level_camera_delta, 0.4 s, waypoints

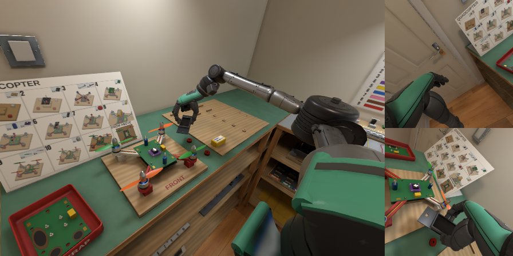R 4 319 570, 2 100 0, -99 2 12, 36, tips 15 21 124, 24 72 126, 7 72 125, -10 42 56, -22 42 51. L -463 216 -38, -1 100 1, 71 1 -71, 96, tips 15 12 123, 21 -106 124, 4 -106 125, -13 -107 122, -28 -104 102. Base. Head -46 26. Camera 1302, 5 52 85, 99 -10 0

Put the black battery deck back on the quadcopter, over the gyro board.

R434486413499448500485t502520496i499490498m499490497r500499500l500500500 L500500500 B500500500 E501500
